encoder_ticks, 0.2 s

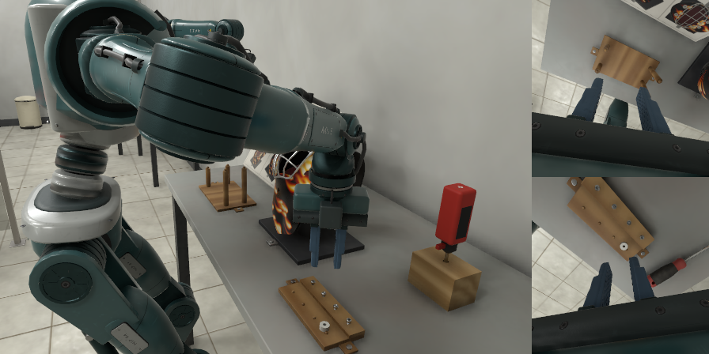R joints 93 81 -112 123 79 -74 -21, 341 -351 139, 1 -1 -100, 90 -43 1, 25. L joints 115 75 -109 128 -82 90 -111, 345 300 271, 1 0 -100, 30 -95 0, 46. Torso joints 403. Base. Camera 66 -847 489, 30 89 -35, 95 -32 2
3107,2969,774,3447,2951,1207,1810,25,3357,2901,811,3501,1116,3074,788,46,403,0,0,2048

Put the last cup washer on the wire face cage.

3035,2961,744,3401,2891,1298,1827,25,3357,2901,810,3501,1115,3074,788,46,403,0,0,2048
